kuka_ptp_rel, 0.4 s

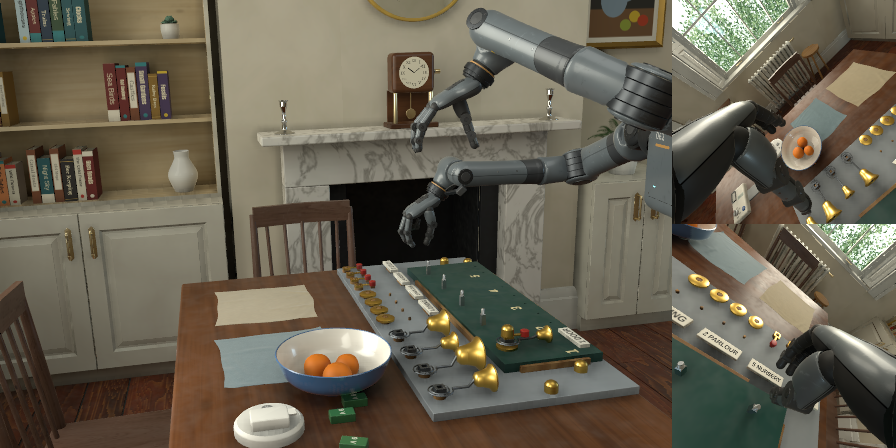R joints 11 64 -11 93 63 -55 3, 593 -471 141, -1 0 -100, 99 13 -1, 27, tips 17 25 123, 25 68 125, 6 68 125, -13 40 67. L joints 101 45 -62 78 -107 88 -126, 606 -8 476, 0 0 -100, -100 0 0, 96, tips 17 13 122, 29 -106 123, 6 -107 125, -18 -107 121. Torso joints 673. Base. Camera 862 1358 654, -2 -97 -24, -100 3 -3

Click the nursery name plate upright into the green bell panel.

R: PTP_REL {A1 10.54, A2 -9.23, A3 -8.20, A4 -17.83, A5 -0.55, A6 5.45, A7 -9.51}
R: GRIP(27.8)
L: PTP_REL {A1 0.04, A2 0.05, A3 0.02, A4 0.16, A5 0.01, A6 0.06, A7 0.11}
